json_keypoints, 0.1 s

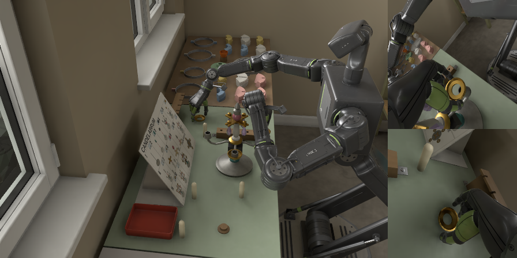R 639 -292 18, 0 0 -100, 65 76 0, 47, tips 15 4 124, 15 89 125, 6 43 74, -10 40 66, -21 39 59. L 331 46 192, 1 0 -100, 34 94 0, 35, tips 15 -12 125, 15 -79 125, 6 -46 63, -10 -43 56, -22 -42 51. Base. Camera 418 1376 1106, 12 -81 -57, -99 -14 -2
{"right": {"points": [638.3, -292.3, 138.0, 616.7, -317.7, 17.9, 660.4, -266.4, 18.1], "thumb": [15.0, 3.9, 124.2], "index": [14.6, 89.4, 125.3], "middle": [6.2, 43.1, 74.0], "ring": [-10.1, 40.0, 66.1], "little": [-21.2, 39.5, 59.1]}, "left": {"points": [330.7, 46.3, 312.1, 340.9, 71.5, 192.0, 322.0, 19.9, 192.1], "thumb": [14.6, -12.4, 124.6], "index": [14.8, -79.2, 125.5], "middle": [6.5, -45.5, 62.5], "ring": [-9.9, -43.3, 55.7], "little": [-21.9, -41.8, 50.6]}, "base": [0.0, 0.0, 0.000]}

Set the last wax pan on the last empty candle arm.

{"right": {"points": [638.1, -292.7, 135.4, 616.3, -318.2, 15.3, 660.3, -266.8, 15.5], "thumb": [14.8, 3.7, 124.2], "index": [14.7, 90.1, 125.3], "middle": [6.3, 43.7, 73.4], "ring": [-10.1, 40.0, 66.0], "little": [-21.6, 39.5, 58.3]}, "left": {"points": [327.3, 48.5, 310.2, 334.9, 66.9, 190.1, 321.1, 29.1, 190.2], "thumb": [15.6, -28.1, 122.6], "index": [16.2, -63.9, 123.3], "middle": [6.5, -45.5, 62.4], "ring": [-10.0, -43.5, 55.6], "little": [-21.3, -41.3, 50.9]}, "base": [-0.1, 0.0, 0.000]}
